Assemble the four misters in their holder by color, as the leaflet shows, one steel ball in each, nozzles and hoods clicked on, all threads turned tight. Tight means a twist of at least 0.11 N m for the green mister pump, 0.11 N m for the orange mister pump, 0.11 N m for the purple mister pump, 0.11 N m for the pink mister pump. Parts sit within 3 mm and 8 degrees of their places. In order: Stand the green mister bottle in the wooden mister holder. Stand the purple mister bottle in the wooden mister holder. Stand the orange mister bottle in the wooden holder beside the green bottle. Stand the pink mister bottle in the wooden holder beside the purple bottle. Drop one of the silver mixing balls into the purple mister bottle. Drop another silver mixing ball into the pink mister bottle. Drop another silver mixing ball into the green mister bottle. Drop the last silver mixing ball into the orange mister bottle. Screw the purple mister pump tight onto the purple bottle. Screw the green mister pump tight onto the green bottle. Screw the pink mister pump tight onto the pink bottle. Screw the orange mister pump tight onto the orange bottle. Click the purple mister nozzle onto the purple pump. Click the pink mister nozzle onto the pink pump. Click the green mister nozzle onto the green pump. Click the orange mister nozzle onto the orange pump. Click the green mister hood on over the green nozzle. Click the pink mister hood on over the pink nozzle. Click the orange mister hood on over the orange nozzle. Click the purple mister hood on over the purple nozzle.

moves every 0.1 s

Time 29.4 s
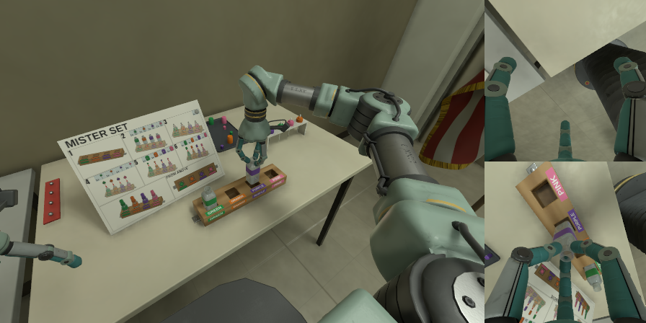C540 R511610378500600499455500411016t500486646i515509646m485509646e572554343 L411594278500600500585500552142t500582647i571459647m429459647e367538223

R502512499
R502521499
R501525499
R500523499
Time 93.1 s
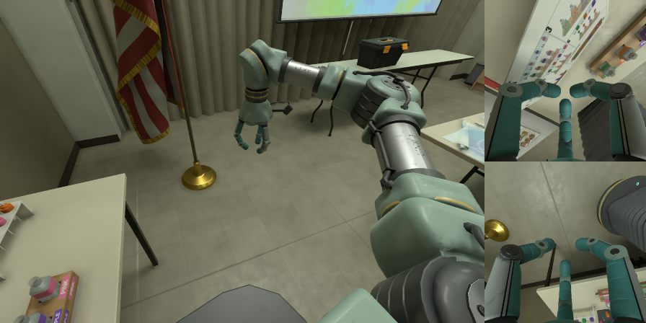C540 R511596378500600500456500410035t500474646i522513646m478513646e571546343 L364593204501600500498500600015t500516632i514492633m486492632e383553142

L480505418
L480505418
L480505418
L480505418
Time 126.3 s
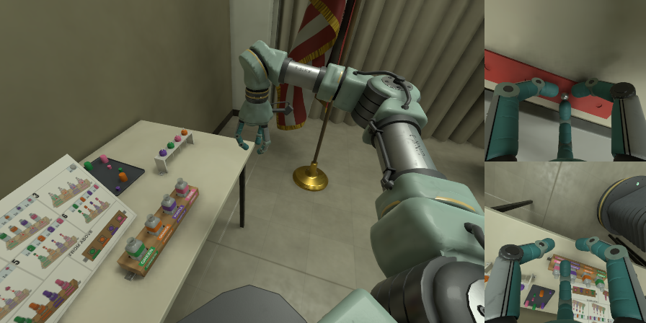C540 R511596378500600500456500410035t500474646i522513646m478513646e572546343 L310666247493600502585505552021t500518632i516491633m484490632e366584204

Li496502500m504503500
Lt500496500i496503500m504503500
Lt500497498i494504496m505504496
Lt500487491i482511484m518511485
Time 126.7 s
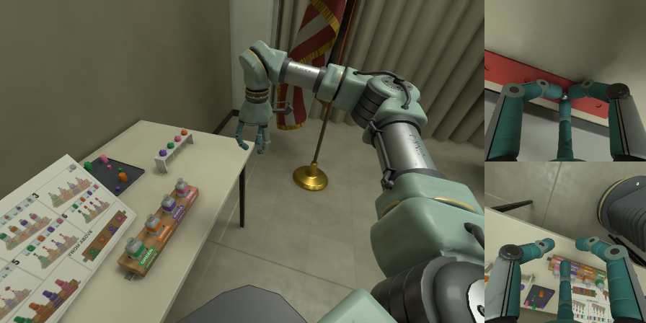C540 R511596378500600500456500410035t500474646i522513646m478513646e572546343 L310666247493600502585505552010t500513632i511494632m488493632e366584204

Lt500481483i474514471m526515472
Lt500485488i478512479m522512479
L502495499t500488492i482509485m518509485
L501489499t500489492
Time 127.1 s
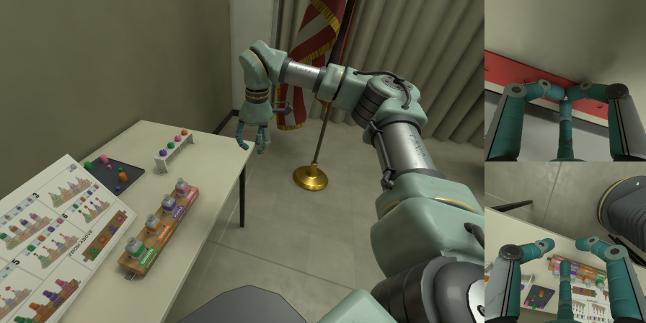C540 R511596378500600500456500410035t500474646i522513646m478513646e572546343 L310666247493600502585505552006t500511630i510495630m490495630e367584204

L501475499t500490493i483508486m517509486
L501456499500501500500t500491493i484508487m516508487
L501438499t500491494i485507488m515508488
L501423500
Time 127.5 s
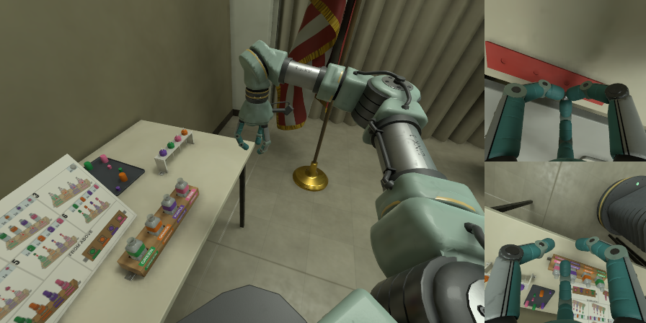C540 R511596378500600500456500410035t500474646i522513646m478513646e572546343 L310656247493600502586505551006t500511630i510495630m490495630e365578199

L501416499500501500500t500492494m515507488
L502412500500502500500i486507489
L505413501m514507489
L509414504500502500500i486506489e498466497
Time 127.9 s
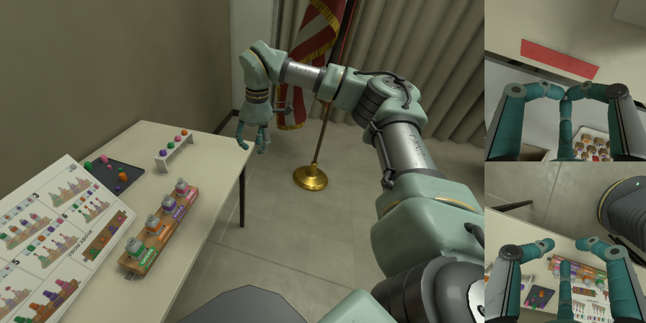C540 R511596378500600500456500410035t500474646i522513646m478513646e572546343 L310628247493600502587505550006t500511630i510495630m490495630e363564194

L523425510e499474498
L543445519500502500500
L563468522
L576487516499502499500
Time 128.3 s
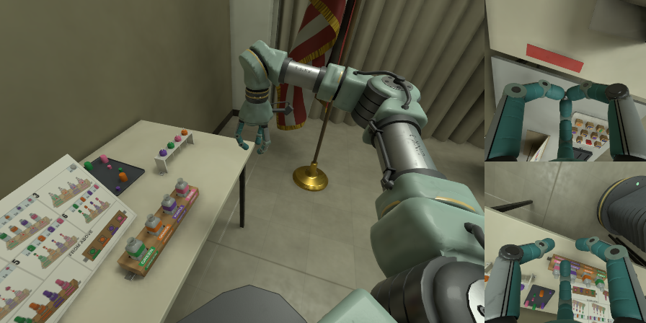C540 R511596378500600500456500410035t500474646i522513646m478513646e572546343 L321608252493600503588505548006t500511630i510495630m490495630e363558191

L583498505499501497500
L586503495499501496500
L586503496499501495500
L584503506499502495500
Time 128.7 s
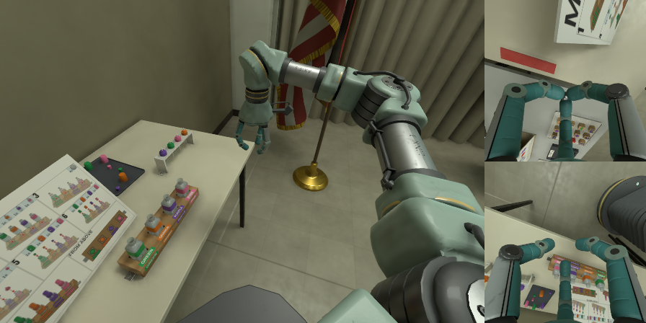C540 R511596378500600500456500410035t500474646i522513646m478513646e572546343 L348608253495600502588504547006t500511630i510495630m490495630e364558183

L580502523499502495500
L574502541499502496500
L567502554
L560501563499502498500
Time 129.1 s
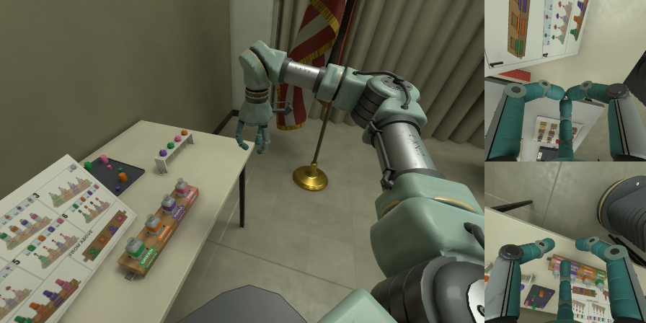C540 R511596378500600500456500410035t500474646i522513646m478513646e572546343 L372609264499600500589501545006t500511630i510495630m490495630e362560195

L555500566
L553500568500502499500
L552500568
L552500569501502500500
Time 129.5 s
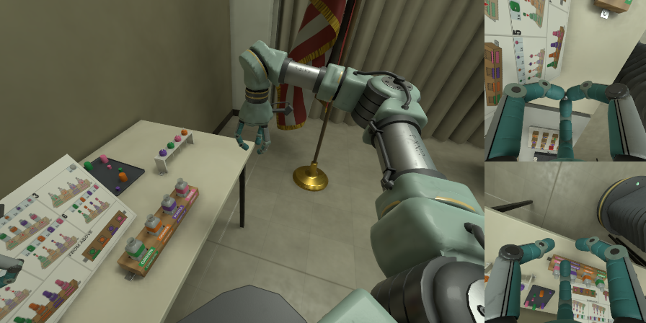C540 R511596378500600500456500410035t500474646i522513646m478513646e572546342 L389610285500600499590500543006t500511630i510495630m490495630e365562220

L551499569m515507488
L551499569501502500500e536504577
L551500568
L551500568501502500500
